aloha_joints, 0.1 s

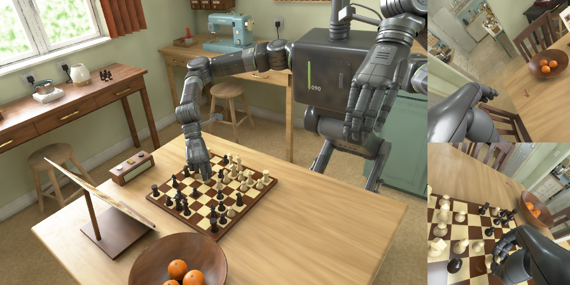R joints 79 61 -85 99 93 -47 -21, 506 -238 815, 0 0 -100, 59 81 -1, 9, tips 15 35 124, 24 60 125, 6 60 125, -10 42 57, -22 41 52. L joints 106 45 -52 93 71 -108 39, 519 261 1180, 0 0 -100, -100 0 0, 96, tips 15 12 123, 21 -106 124, 4 -106 125, -13 -107 122, -28 -104 102. Torso joints 230. Base. Camera 1093 433 1496, -59 -61 -53, -66 74 -12
[1.853, 0.780, -0.910, 1.617, 1.243, -1.887, 0.676, 1.00, 0.015, 0.012, 0.123, 0.021, -0.106, 0.124, 0.004, -0.106, 0.125, -0.013, -0.107, 0.122, -0.028, -0.104, 0.102, 1.386, 1.063, -1.484, 1.724, 1.630, -0.821, -0.372, 0.10, 0.015, 0.035, 0.124, 0.024, 0.060, 0.125, 0.006, 0.060, 0.125, -0.010, 0.042, 0.057, -0.022, 0.041, 0.052, 0.230, 0.000, 0.000, 0.000]

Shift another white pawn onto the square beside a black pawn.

[1.853, 0.780, -0.910, 1.617, 1.244, -1.888, 0.676, 1.00, 0.015, 0.012, 0.123, 0.021, -0.106, 0.124, 0.004, -0.106, 0.125, -0.013, -0.107, 0.122, -0.028, -0.104, 0.102, 1.362, 1.006, -1.457, 1.610, 1.732, -0.851, -0.575, 0.00, 0.017, 0.044, 0.121, 0.023, 0.054, 0.123, 0.006, 0.056, 0.123, -0.011, 0.042, 0.057, -0.022, 0.042, 0.051, 0.230, 0.000, 0.000, 0.000]
